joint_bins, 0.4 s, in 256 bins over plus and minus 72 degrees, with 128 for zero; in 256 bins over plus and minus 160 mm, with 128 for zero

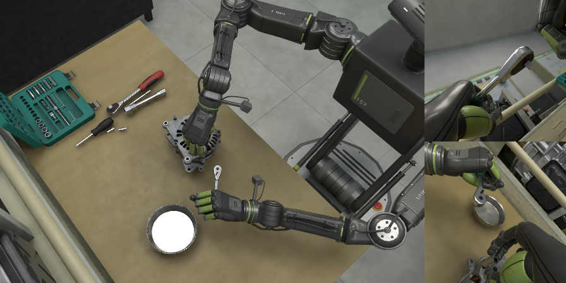R joints 92 65 -86 107 76 -61 26, 522 -270 897, 1 -1 -100, 94 34 1, 20, tips 14 30 124, 24 64 125, 6 64 125, -10 41 66, -21 39 59. L joints 70 7 -91 63 104 33 -36, 665 -146 913, 74 -58 -34, -21 28 -94, 0, tips 26 -67 106, 21 -44 62, 5 -40 64, -10 -36 59, -18 -33 50. Torso joints 300. Camera 855 181 1968, -30 -37 -88, -76 65 -1

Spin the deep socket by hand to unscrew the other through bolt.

128 111 127 134 97 81 218 53 128 128 128 128 128 128 128 128 128 128 128 128 128 128 128 128 128 128 128 128 128 128 0 128 128 128 128 128 128 128 128 128 128 128 128 128 128 128 128
